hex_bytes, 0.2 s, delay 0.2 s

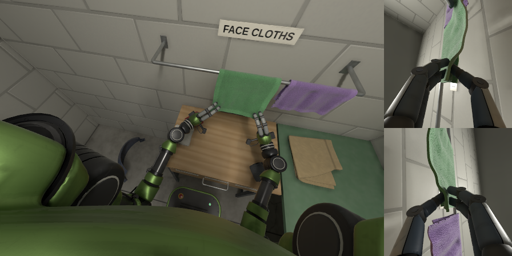R 298 508 359, -38 -67 64, -19 -62 -76, 0, tips 0 -10 146, 12 7 148, -12 4 146. L 111 502 406, 79 -56 25, 19 62 76, 0, tips 0 9 146, 12 -5 148, -12 -2 147. Base. Head 14 60. Camera 1637, 0 87 50, 100 0 0

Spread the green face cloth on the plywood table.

83D8227BC83780081CFFF80080080080080080080080080087F7AD71B7617F4775FFF800800800800800800800800800800800800800800
